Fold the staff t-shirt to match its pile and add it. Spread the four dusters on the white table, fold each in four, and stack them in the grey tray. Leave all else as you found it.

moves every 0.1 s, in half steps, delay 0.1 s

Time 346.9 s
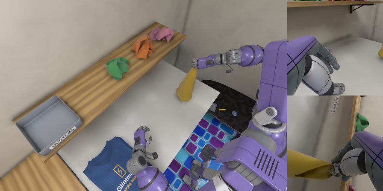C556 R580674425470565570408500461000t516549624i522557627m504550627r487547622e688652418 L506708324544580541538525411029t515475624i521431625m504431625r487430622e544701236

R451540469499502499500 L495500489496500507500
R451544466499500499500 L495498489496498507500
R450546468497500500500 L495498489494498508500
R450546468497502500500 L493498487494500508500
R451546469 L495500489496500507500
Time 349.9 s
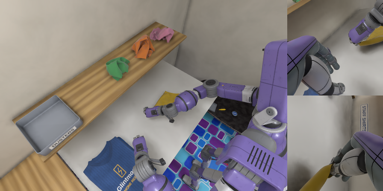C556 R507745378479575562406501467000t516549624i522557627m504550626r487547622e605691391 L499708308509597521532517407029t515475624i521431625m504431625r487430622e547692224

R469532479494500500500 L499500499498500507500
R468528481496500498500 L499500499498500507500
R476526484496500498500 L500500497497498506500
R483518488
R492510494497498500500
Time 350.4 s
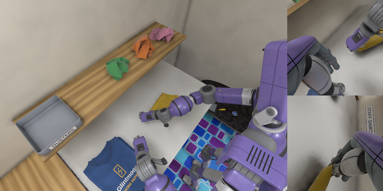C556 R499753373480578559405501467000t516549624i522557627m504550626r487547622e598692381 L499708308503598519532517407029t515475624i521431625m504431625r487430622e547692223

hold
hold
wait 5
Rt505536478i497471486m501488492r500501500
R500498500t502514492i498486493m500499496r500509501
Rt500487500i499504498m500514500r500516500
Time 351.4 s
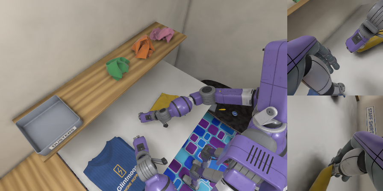C556 R499753373480579558406500467000t516549624i522557627m504550626r487548622e598692379 L499708308503598519532517407029t515475624i521431625m504431625r487430622e547692223

R497496500t500479501i499512499m500516500r500517500
R499496499t500474501i500510498m501517500
R499496499t500482500m500508499r500507500
R500496500t500494500i500501500m500502500
R500494500m500499500
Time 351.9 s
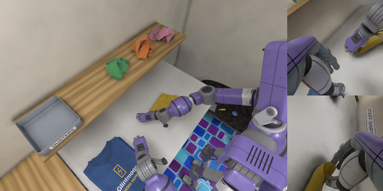C556 R499753372480579558406500467027t515526624i521568625m504568625r487567622e598692379 L499708308503598519532517407029t515475624i521431625m504431625r487430622e547692223

R500492500
R500490500t500502500
R499488499
R499484499
R497478497
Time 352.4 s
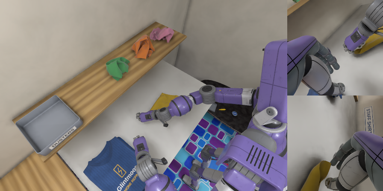C556 R499750372480579558406500467026t515526624i521568626m504568625r487568622e598691380 L499708308503598519532517407029t515475624i521431625m504431625r487430622e547692223

R497474497
R497472497
R497472497
R497482497
R499492499
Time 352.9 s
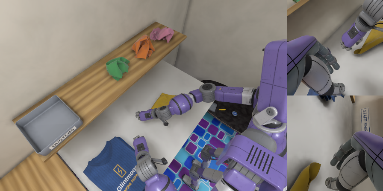C556 R498744372480579558406500466026t515527624i521568626m504568625r487568622e597689382 L499708308503598519532517407029t515475624i521431625m504431625r487430622e547692223

hold
hold
R512494513496504498500
R529486528490508498500
R547478544484514498500e538494560
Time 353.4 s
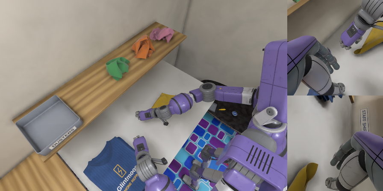C556 R499743372481579558405500467026t515527624i521568626m504568625r487568622e597688383 L499708308503598519532517407029t515475624i521431625m504431625r487430622e547692223

R559476554479518498500e549492569
R568474560476520495500
R571476563476518495500
R569482558476518495500
R573486560476520495500
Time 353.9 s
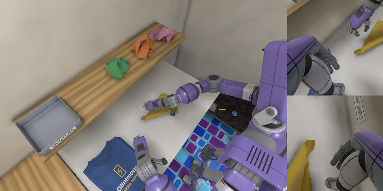C556 R514737385490589545402498481026t515527624i521568626m504568625r487568622e611687399 L499708308503598519532517407029t515475624i521431625m504431625r487430622e547692223

R575490558475520494500
R575494558476518495500e571490546
R575496558477518497500
R578500559480518499500
R579504557480516499500
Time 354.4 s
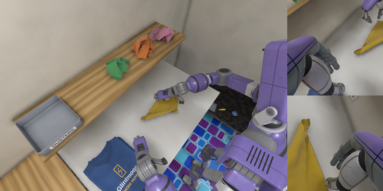C556 R533734399498596526400499498026t515527624i521568626m504568625r487568622e629686411 L499708308503598519532517407029t515475624i521431625m504431625r487430622e547692223

R581506556483516500500
R583510556483516500500
R585514552484516501500e590486516
R584518550483516502500e589482512
R584522550482516501500
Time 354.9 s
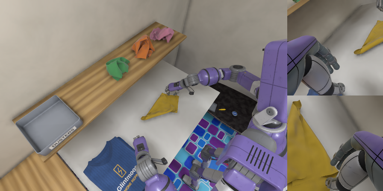C556 R554736412500599511401499512026t515527624i521568626m504568625r487568622e652684417 L499708308503598519532517407029t515475624i521431625m504431625r487430622e547692223

R568520540486512500500
R550514530492508500500
R526508516494504500500
hold
R500500500
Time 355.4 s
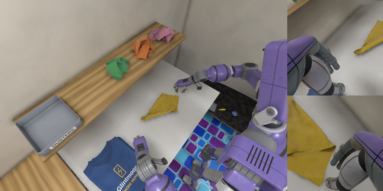C556 R570741421500600500402500522026t515527624i521568626m504568625r487568622e668681418 L499708308503598519532517407029t515475624i521431625m504431625r487430622e547692223

hold
hold
hold
R489500500501496504500 L508504520499498501500t500498500r500502500
R476500501501490507500 L516510543497496503500t501491498i500504499m500502499
R460502502501482510500 L529518569497494503500t500498500i500501500m500501500
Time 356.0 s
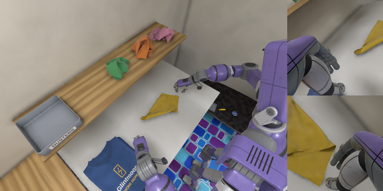C556 R569741421499600500402499521026t515527624i521568626m504568625r487568622e668681418 L499708309503598519533517407029t515475624i521431625m504431625r487431622e547692224

R452504502500476511500 L537524586494494503500t500492498i500504499m500503499
R446504501500474514500 L541528596494492503500t499504501i500499501m500500501e470528559
R450504503498474516500 L541526596494492503500t500498500i500501500m500501500e476542573
R455504502500474514500 L544528593494492503500t500505502i500499501m500499501e484550584
R455504502501474516500 L549528595496492504500t500503501
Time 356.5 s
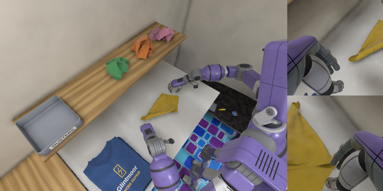C556 R557742421489599499401489501026t515527624i521568626m504568625r487568622e660683418 L508715330500599514538513408023t515471624i521433625m504433625r487432622e540696235

R459508500501474516500 L549532592496490504500
R462508500500476514500 L547530590494492503500
R463508499500476514500 L550532590496492501500
R468508498500478514500 L549534586496492501500
R470512498498482513500 L552536583494490500500
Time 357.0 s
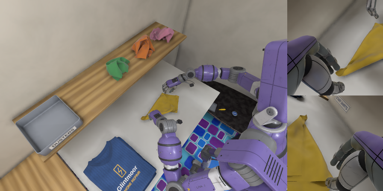C556 R546743421477597494405476479026t515527624i521568626m504568625r487568622e650688416 L520722353496600508545509411026t515474625i521433626m504432626r487432622e540708260

R472514499498484510500 L553536585496490498500
R472516499497486508500 L553538585497490497500
R473518498497486508500 L553540585497490497500
R476522498497486508500 L552540581496492498500
R477524497497486508500 L554542583496492498500
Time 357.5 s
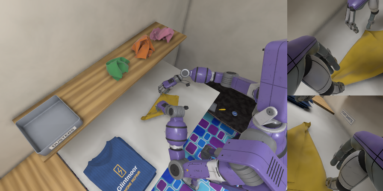C556 R538746421469594488412467467026t515527624i521568626m504568625r487568622e640694411 L534732375498600504553505415026t515474625i521433626m504432626r487432622e547715283

R479524498497486508500 L555544581496490498500
R480526497497486508500 L555544578497490497500
R486522497498488507500 L544536561499492499500
R490516496500492506500 L534526545500494500500
R496506498500496503500 L519516523
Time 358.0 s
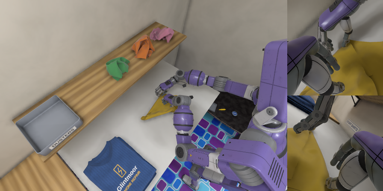C556 R533753420464591481419459457026t515527624i521568626m504568625r487568622e626696404 L547743395499600500559500420026t515474625i521433626m504432626r487432622e559716302

hold
hold
hold
R500502500 L500500500
R500504500
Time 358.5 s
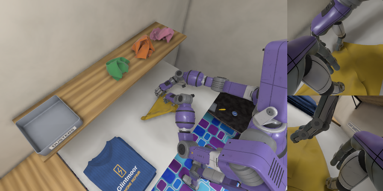C556 R533753419463591480421458456026t515527624i521568626m504568625r487568622e624695403 L550745397499600500560501420026t515474625i521433626m504432626r487432622e561716305

R500508500
R500510500
R500510500
R500510500
R500510500
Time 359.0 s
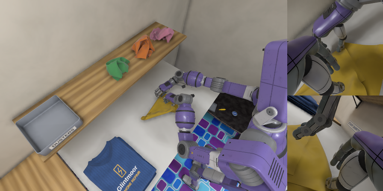C556 R533755419463591480421458456026t515527624i521568626m504568625r487568622e622695402 L550745398499600500560501420026t515474625i521433626m504432626r487432622e561716305

R500500500
Rt499497501
hold
Rt499497501
hold
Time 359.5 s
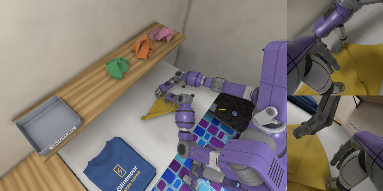C556 R533755419463591480421458456025t515527624i521568626m504568625r487568622e622695401 L550745397499600500560501420026t515474625i521433626m504432626r487432622e561716305

hold
R499502501t499497500 L500506503
L500512506
Rt499496500 L500518508
L500522511
L498526513
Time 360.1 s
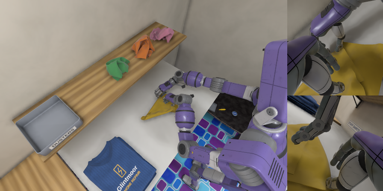C556 R532755419463591480421458456026t515527624i521568626m504568625r487568622e621695401 L550747399499600500560501420026t515474625i521433626m504432626r487432622e561716305

Rt499496501 L498528513
L498526513500500497500
L500524511
L498520510
L500516508
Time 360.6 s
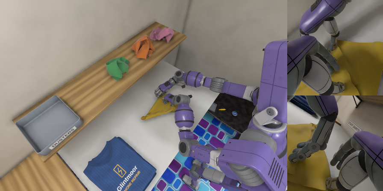C556 R532755419463591480421458456026t515527624i521568626m504568625r487568622e621695401 L549754402500600500560500420026t515474625i521433626m504432626r487432622e563716307

hold
hold
hold
L500502500
L500504500
L500506500
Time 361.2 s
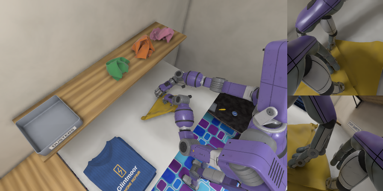C556 R532755419463591480421458456026t515526624i521568626m504568625r487568622e621695401 L549755403500600500560500420026t515474625i521433626m504432626r487432622e564716308

Rt499496501 L500506500
L500506500
L500506500
L499506501
L499506501
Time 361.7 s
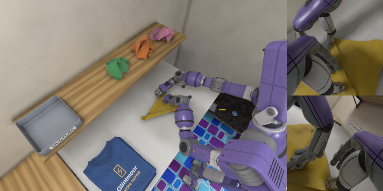C556 R532755419463591480421458456026t515526625i521568626m504568625r487568622e621695401 L549757403500600500560500420026t515474625i521433626m504432626r487432622e564716308

L500506500
Li500499500
Rt499495500
hold
Li500499500m501500500
R500502500
Li500498500
Lt501500499
Rt499497501
Lt500495500i500503500m499505500r500505500
L502504496t500496500
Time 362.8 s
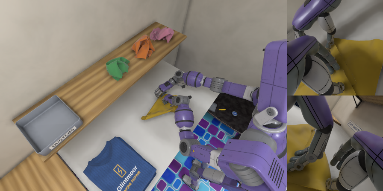C556 R532755419463591480421458456027t515525624i521568626m504568625r487568622e621695401 L549757403500600500560500420026t515474624i521433625m505433625r487432622e564716308

Rt500497500 L503504494i500503500m500505500r500506500
L503506494t500496500i500504500m500505500r500506500
L503506494i500504500m500506500r500506500
L504506493t500497500i500504500r500506500
L506508492t500496500i500505500m500501499r500506500
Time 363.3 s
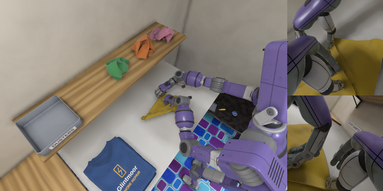C556 R532755419463591480421458456027t516526624i521568626m504568625r487568622e621695401 L550757402500600501560501420016t515469624i521437625m504438626r487441622e564717307

L506508492t500496500i500505500r500506500
Rt497498501 L506508492t500496500i500505500r500506500
L506506492t500496500i500506500r500506500
L504506493t500495500i500503499r500505499
L503508494i500501499
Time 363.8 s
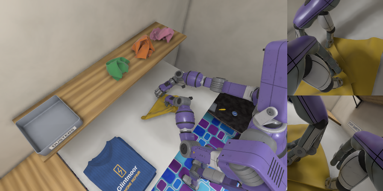C556 R533755419463591480421458456027t516526625i521568626m504568625r487568622e621695401 L551757401500600501560501420009t515464624i521441626m504439625r487450622e565718305

Lt500495500
Rt497497500 Lt500495500
Lt500494500
Lt500494499
Rt496498500 Lr500494500
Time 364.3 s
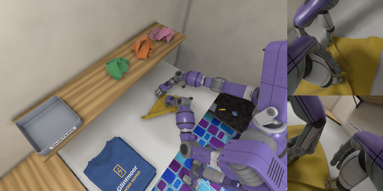C556 R533755419463591480421458456026t516526625i521568626m504568625r487568622e621695401 L551757400500600501560501420004t515459625i521441626m504439625r487453621e565718305

Lt502481491i499511496m500505498r500493500
L500498500t504467482i499520492m501510496
L500494497t506459473i499526487m501512494
L502488493i498526488m501510496
L503480489t506462475
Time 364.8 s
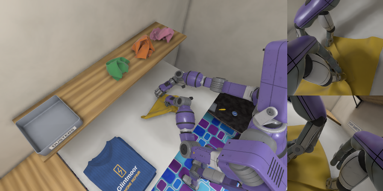C556 R532755419463591480421458456026t514526624i521568626m504568625r487568622e621695401 L551756400500600500560500420000t515454623i522442625m504443623r487446621e565718305

Rt499497500 L503472486
Rt500497500 L503470483
L505474479
Rt501497501 L506476478
L506480478
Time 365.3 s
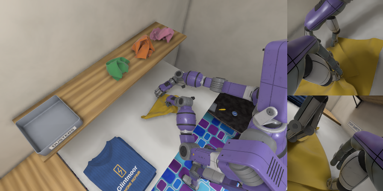C556 R532755419463591480421458456026t513526624i521568626m504568625r487568622e621695401 L552750396500600500560500420000t514452623i522447624m504442624r487446621e564719302

Rt501498501 L505484482
L503492486
Rt502498501
hold
hold
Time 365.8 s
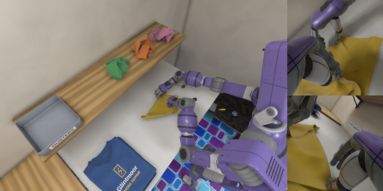C556 R532755419463591480421458456026t514527625i521568626m504568625r487568622e621695401 L553747392500600500560500420000t513451622i522448624m504441624r487446621e563720299

Rt502497500
R503498503500502497500t501503499i500498499r500495500 L500494494500502500500
R506488503503506494500t501508499i500495499m500498500r500493500 L503484483500508500500
R513472505504514490500t500502500i500498500m500499500r500496500 L506474469499514501500
R524462502505520485500t500507498i500496499m500498499r500497500 L510466455499522501500m500512495e468498461
R530464502506522483500t500497500i500501500m500499500r500503500 L513468447500526500500e459492451
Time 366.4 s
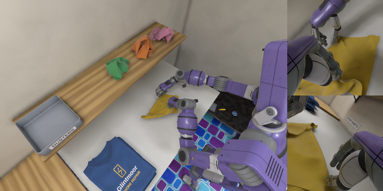C556 R534752420467593485416464460019t515531624i521564625m504566625r487563622e628696405 L554743387500600500555500416000t513451622i522448624m504440624r487446621e561720297

R534474501506524483500 L511478445500526500500e463494447
R538484500505524482500 L510490446499524499500r500501500
R545494501503524480500 L511500448499522499500t508467478
R550498500502524482500 L513506452499520499500t508473481i498516491
R557502499502524482500 L513512452500520500500
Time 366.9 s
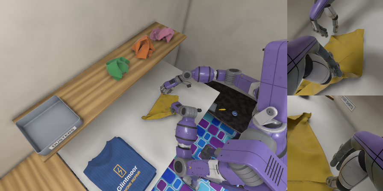C556 R545747421482598496404481478021t515529624i521565625m504565625r487566622e645690414 L557739373499600500535500406000t513443619i522451623m503440625r487447621e554719283

R562502496501522480500 L511520454500520500500
R569506495501524480500 L511526454499520499500t508474482
R565508493502522482500 L509530461499516499500
R554508496502516484500 L509528469500512500500
R535506497502510490500 L506522480500510500500
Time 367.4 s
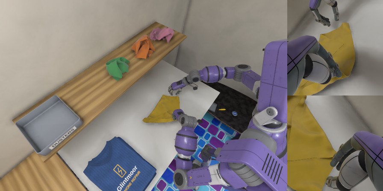C556 R562748420497600500400497498021t515529624i521565625m504565625r487566622e659684418 L560745362499600500520500402000t512442619i520451622m502439625r487447621e552719269

hold
R504500499
R500500500
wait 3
R501500499
hold
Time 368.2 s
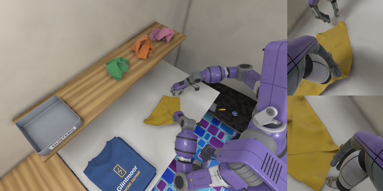C556 R565749420500600500400500501021t515529624i521565625m504565625r487566622e662684418 L561747361500600500516500401000t512442619i520451622m502439625r487447621e552718266

R500500500499500499500
hold
hold
R503508497500496500500
R504516493501490501500e499498501
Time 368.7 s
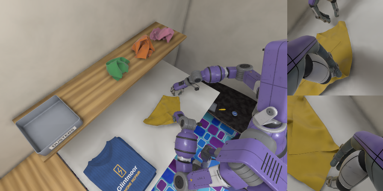C556 R565749420500600500400500501021t515529624i521565625m504565625r487566622e662683418 L561747361500600500516500401000t512442619i520451622m502439625r487447621e552718266

R506526489500484500500
R506528489500480500500
R504528490500482500500
R504520493500486500500
R503512494
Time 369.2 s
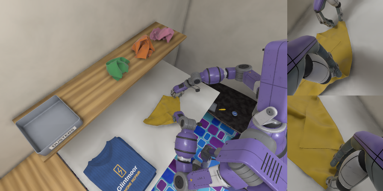C556 R567755418500600500401500487021t515529624i521565625m504565625r487566622e661684417 L561747361500600500516500401000t512442619i520451622m502439625r487447621e552719266

hold
hold
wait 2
R500504500
R500506500
R500506500
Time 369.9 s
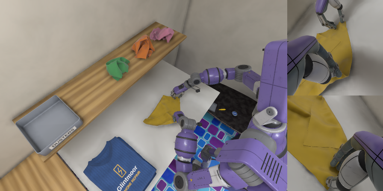C556 R567756417500600500401500484021t515529624i521565625m504565625r487566622e660685417 L561747361500600500516500401000t512442619i520451622m502439625r487447621e552719266

R500506500
R500506500
R500506500
R500506500
hold
hold
